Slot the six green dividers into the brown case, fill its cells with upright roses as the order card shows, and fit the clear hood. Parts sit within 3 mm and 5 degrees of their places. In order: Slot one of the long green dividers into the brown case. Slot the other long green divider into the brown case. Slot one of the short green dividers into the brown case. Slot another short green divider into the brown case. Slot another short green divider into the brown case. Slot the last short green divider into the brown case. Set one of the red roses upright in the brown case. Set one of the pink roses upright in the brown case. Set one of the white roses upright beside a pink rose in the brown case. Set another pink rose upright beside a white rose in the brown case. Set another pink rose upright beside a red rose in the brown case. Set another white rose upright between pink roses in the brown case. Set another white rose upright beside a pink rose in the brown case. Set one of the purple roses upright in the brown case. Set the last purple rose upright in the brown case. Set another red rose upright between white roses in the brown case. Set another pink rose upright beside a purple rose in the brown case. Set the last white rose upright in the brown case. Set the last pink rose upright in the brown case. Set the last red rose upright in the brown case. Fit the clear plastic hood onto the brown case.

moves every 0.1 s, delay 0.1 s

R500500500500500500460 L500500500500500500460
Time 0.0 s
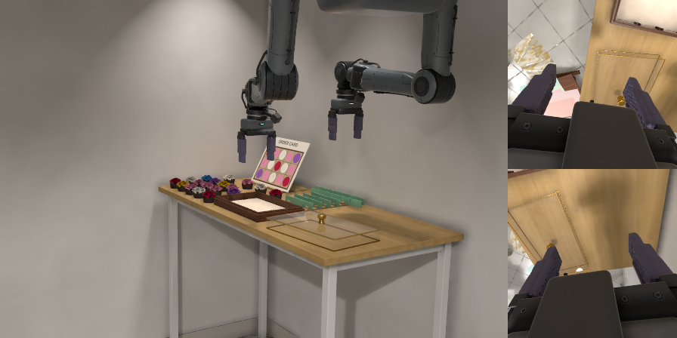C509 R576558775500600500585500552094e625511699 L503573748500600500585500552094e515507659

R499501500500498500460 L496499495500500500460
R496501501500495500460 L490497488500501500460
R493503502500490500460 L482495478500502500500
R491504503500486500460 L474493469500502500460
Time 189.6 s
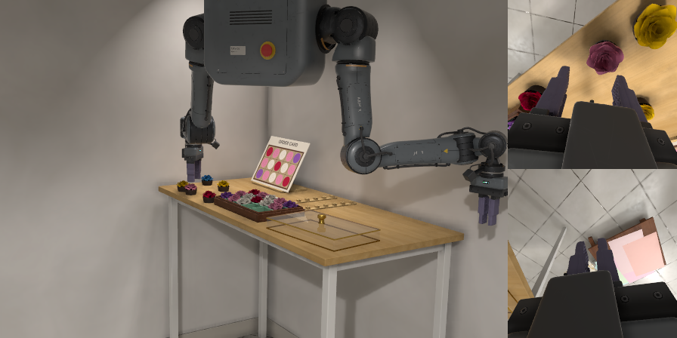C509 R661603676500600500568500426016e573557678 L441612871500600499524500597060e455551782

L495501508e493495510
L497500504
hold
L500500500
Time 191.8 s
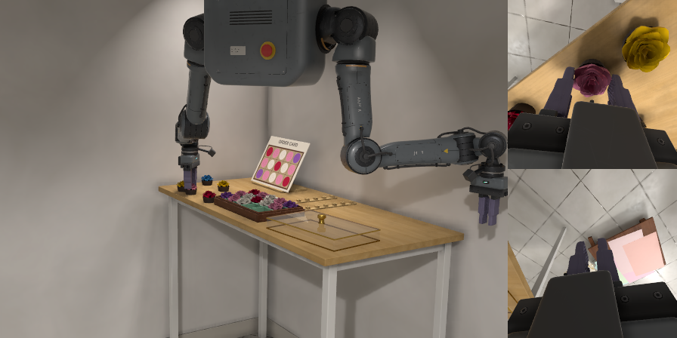C509 R661603675500600500568500426016e573557677 L437620875500600500524500597048e450548788

L500490500500500500497
L501480499500500500497
L502468497500500500497
L505461493500500500497
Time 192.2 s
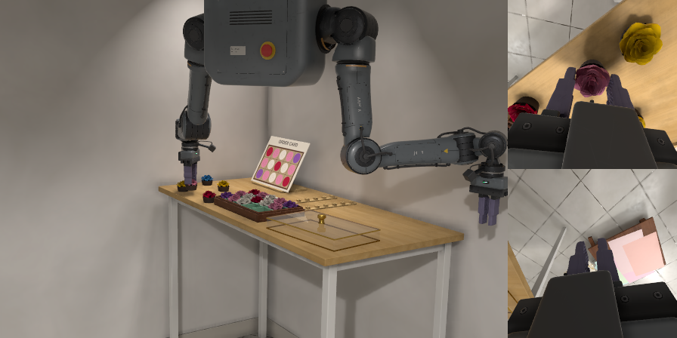C509 R661603676500600500568500426016e573557677 L438614874500600500524500597044e451549787

L514471480
L524486466500500500497
L529497458499500500497
L530500457499500500497
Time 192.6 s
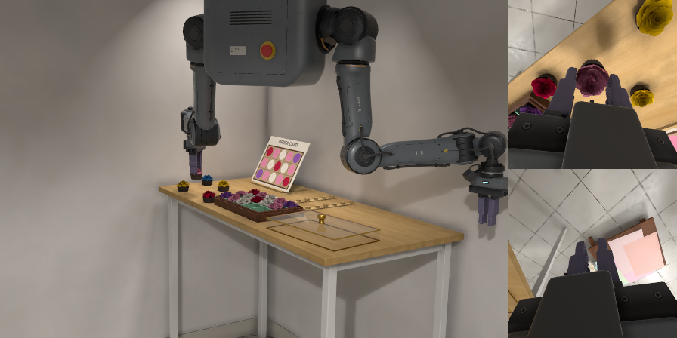C509 R661603676500600500568500426016e573557678 L445603864500600501524499597042e459553778

L530501458500500500497
L530502458500500500497e517506459
L530502457499500500497e515503460
L530501458499500500497
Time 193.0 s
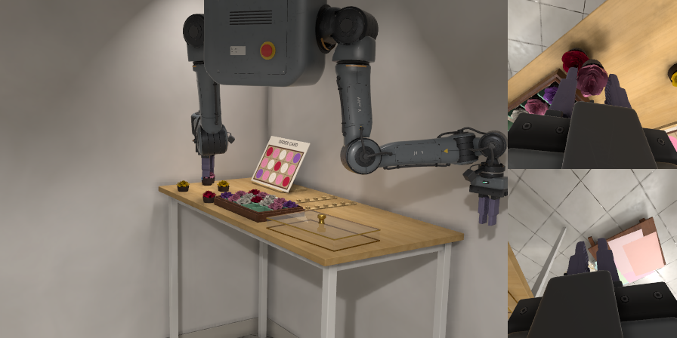C509 R661603675500600500568500426016e573557677 L459603845500600501524499597040e467557759

L529501458499500500497
L529502458500500499497
L530501458500500499497
L530501458499500500497
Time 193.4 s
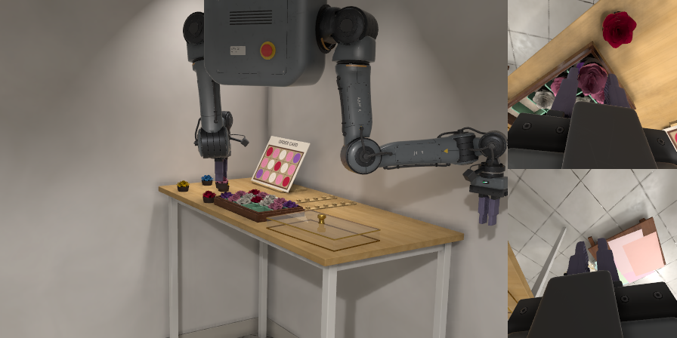C509 R661603676500600500568500426016e573557677 L472603826500600501524499597037e469557740

L529501459499500500497e481493464
L529501459500500500497e477491467
L529501458500500500497e476491473
L529501459500500499497e473492479
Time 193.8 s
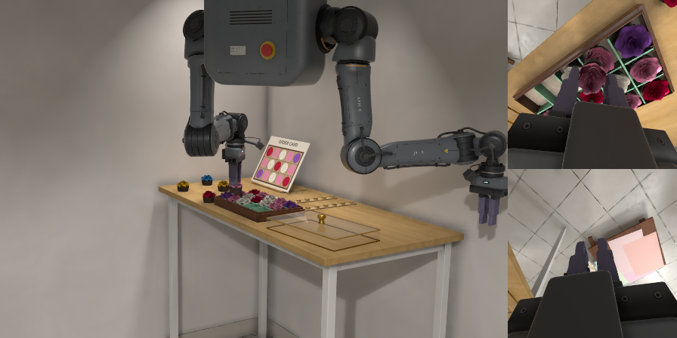C509 R661603675500600500568500426016e573557678 L485604808499600501524500597036e461554724

L525502464499500499497e474493487
L521501470499500500497e477494494
L517501478500500500497e483496498
L511501485500500499497e489498499
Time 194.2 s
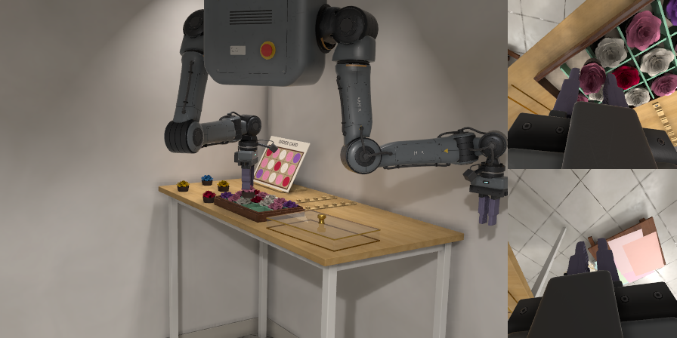C509 R661603675500600500568500426016e573557678 L496604792499600500524500597034e449551718

L507500491500500499497e494499500
L504500494500500500497
L502501497499500500497
L501501499499500500497
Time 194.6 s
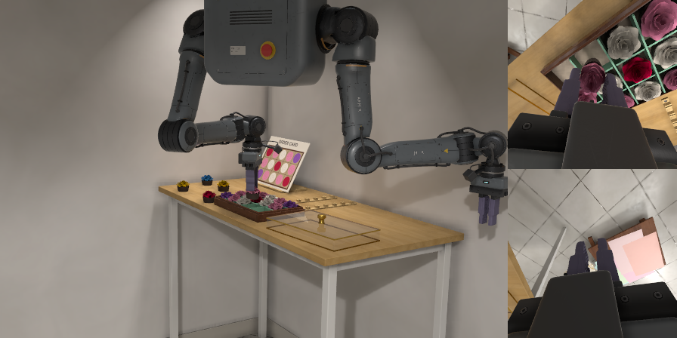C509 R661603676500600500568500426016e573557678 L499604788500600500524500597033e445550718

L500500500500500500497
L500500501500500500497
L500500501500500500497
L500500500500500500497
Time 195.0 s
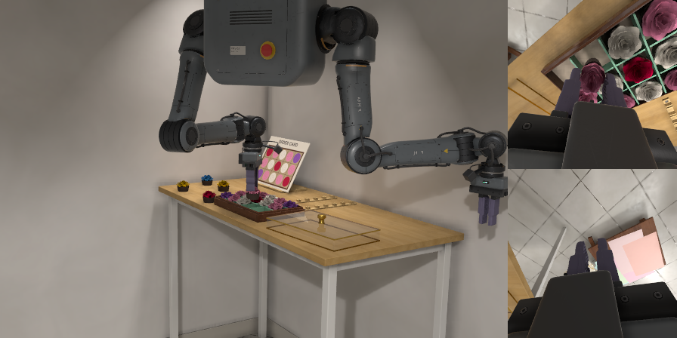C509 R661603675500600500568500426016e573557678 L499604789500600500524500597032e445550718

L499501500500500500497
L498508500500500500497
L497516500500500500497
L498522500500500500497
